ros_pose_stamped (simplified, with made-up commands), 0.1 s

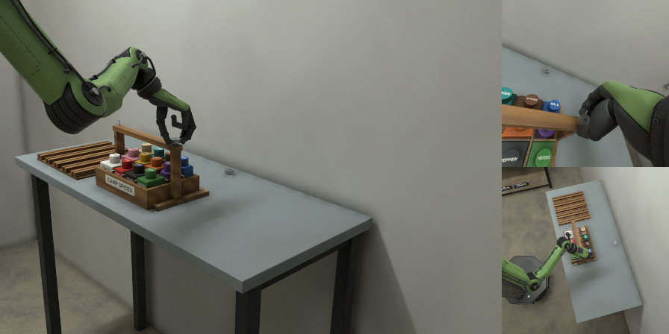R 463 -442 181, -5 -7 -100, 55 -83 3, 21, tips 14 28 125, 24 63 125, 6 64 125, -10 41 58. Base. Camera -808 -908 557, 93 19 -32, 21 -98 4
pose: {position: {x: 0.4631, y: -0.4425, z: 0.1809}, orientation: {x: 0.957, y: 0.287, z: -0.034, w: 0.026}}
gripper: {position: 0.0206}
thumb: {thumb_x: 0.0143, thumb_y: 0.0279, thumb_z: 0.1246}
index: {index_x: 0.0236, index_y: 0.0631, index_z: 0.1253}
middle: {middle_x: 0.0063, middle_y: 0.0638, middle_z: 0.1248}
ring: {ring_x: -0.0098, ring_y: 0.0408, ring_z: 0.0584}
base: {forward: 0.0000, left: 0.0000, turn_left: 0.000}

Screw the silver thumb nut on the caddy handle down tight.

pose: {position: {x: 0.4617, y: -0.4437, z: 0.1817}, orientation: {x: 0.994, y: 0.108, z: 0.022, w: -0.015}}
gripper: {position: 0.0059}
thumb: {thumb_x: 0.0159, thumb_y: 0.0392, thumb_z: 0.1214}
index: {index_x: 0.0228, index_y: 0.0588, index_z: 0.1241}
middle: {middle_x: 0.0061, middle_y: 0.0589, middle_z: 0.1231}
ring: {ring_x: -0.0098, ring_y: 0.0416, ring_z: 0.0571}
base: {forward: -0.0001, left: 0.0000, turn_left: 0.000}
